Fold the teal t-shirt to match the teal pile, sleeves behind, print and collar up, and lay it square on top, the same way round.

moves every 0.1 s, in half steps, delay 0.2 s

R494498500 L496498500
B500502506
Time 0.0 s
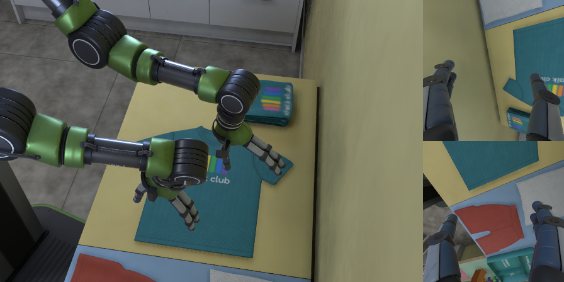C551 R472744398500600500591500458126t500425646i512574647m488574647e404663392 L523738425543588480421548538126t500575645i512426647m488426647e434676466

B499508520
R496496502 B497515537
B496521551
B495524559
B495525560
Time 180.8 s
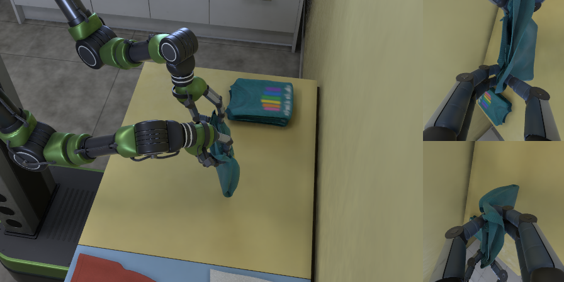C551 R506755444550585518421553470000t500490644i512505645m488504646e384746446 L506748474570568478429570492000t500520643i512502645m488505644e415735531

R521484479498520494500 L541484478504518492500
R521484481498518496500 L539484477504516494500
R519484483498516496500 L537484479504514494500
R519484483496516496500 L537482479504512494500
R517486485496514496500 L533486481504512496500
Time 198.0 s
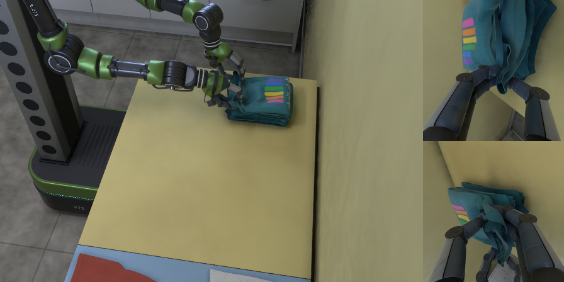C551 R519793530565576504424564509000t500490644i512505645m488504646e384750540 L524790559571564471435576507000t500519643i512502645m488505644e425738624

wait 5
L500500500
hold
hold
hold
R500498500 L500498502
hold
R502500498 L504498502
R504500498 L506500502
R506500498 L510500500
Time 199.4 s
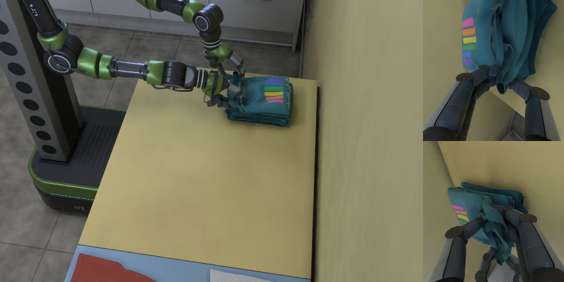C551 R519793530565576504424564509000t500490644i512505645m488504646e384750540 L524790559571564471435576508000t500519643i512502645m488505644e425738624

R508500498 L510500500
R508500498 L510498500
R508500498 L508498502
L508500502
R504500500 L506500502
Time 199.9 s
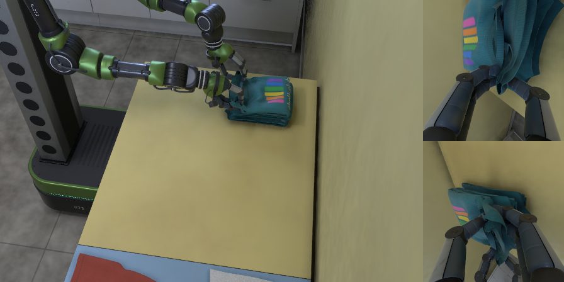C551 R520793529565576504424564509000t500490644i512505645m488504646e386749540 L526790559571564471435576508000t500519643i512503645m488505644e427737623

hold
hold
hold
hold
hold
hold
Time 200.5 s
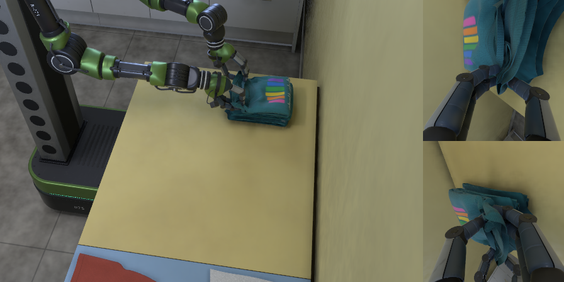C551 R521793529565576504424564509000t500490644i512505645m488504646e387749540 L527790559571564471435576507000t500519643i512503645m488505644e428736623

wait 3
Rt500497500
Rt500479504
Rt500475505
Rt500476502m500488492
Rt500479499
Rt500481498
Rt500486498
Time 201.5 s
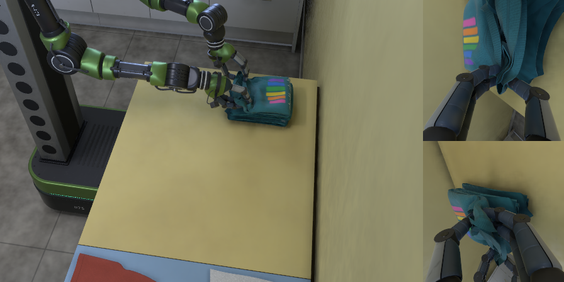C551 R521793529565576504424564509012t500458648i512489637m488485636e387749540 L527790559571564471435576507000t500519643i512503645m488505644e428736623

hold
hold
hold
Lt500482494i500500498m500500498
Li500492500m500492500
Li500492500m500492500
